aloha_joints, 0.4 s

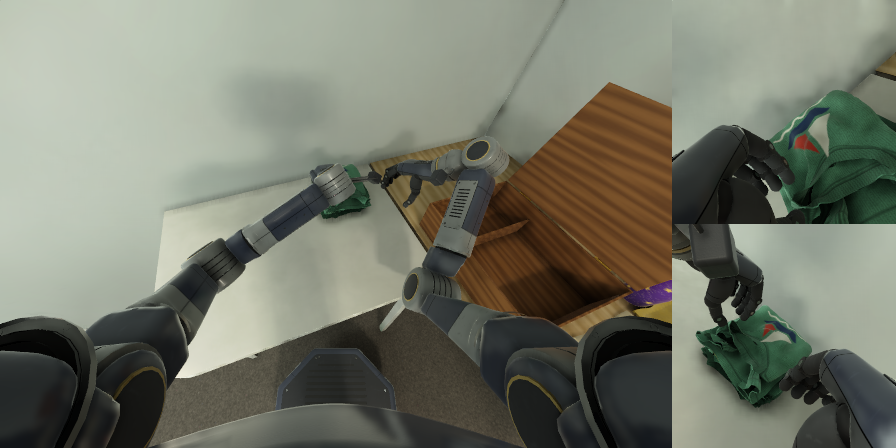R joints -1 41 22 85 29 -103 -41, 558 -173 946, -2 24 -97, 77 62 14, 69, tips 14 5 124, 21 89 126, 4 89 125, -12 90 122, -28 91 108. L joints 6 51 -61 82 0 -86 64, 600 18 914, 21 4 -98, -96 -19 -21, 25, tips 15 -28 123, 21 -67 125, 4 -69 125, -12 -70 122, -28 -72 109. Torso joints 568. Base. Head 0 54. Camera 107 0 1420, 58 0 -81, 0 -100 0
[0.101, 0.895, -1.058, 1.423, -0.007, -1.505, 1.120, 0.26, 0.015, -0.028, 0.123, 0.021, -0.067, 0.125, 0.004, -0.069, 0.125, -0.012, -0.070, 0.122, -0.028, -0.072, 0.109, -0.024, 0.716, 0.377, 1.484, 0.512, -1.798, -0.714, 0.72, 0.014, 0.005, 0.124, 0.021, 0.089, 0.126, 0.004, 0.089, 0.125, -0.012, 0.090, 0.122, -0.028, 0.091, 0.108, 0.568, 0.000, 0.000, 0.000, 0.000, 0.943]

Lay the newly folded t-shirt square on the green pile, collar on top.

[0.105, 0.865, -1.069, 1.404, -0.031, -1.467, 1.134, 0.31, 0.015, -0.024, 0.124, 0.021, -0.069, 0.125, 0.004, -0.070, 0.125, -0.013, -0.070, 0.122, -0.028, -0.072, 0.109, -0.024, 0.716, 0.377, 1.484, 0.512, -1.798, -0.714, 0.72, 0.015, 0.004, 0.125, 0.021, 0.089, 0.126, 0.004, 0.090, 0.125, -0.012, 0.090, 0.122, -0.028, 0.091, 0.108, 0.568, 0.000, 0.000, 0.000, -0.002, 0.943]
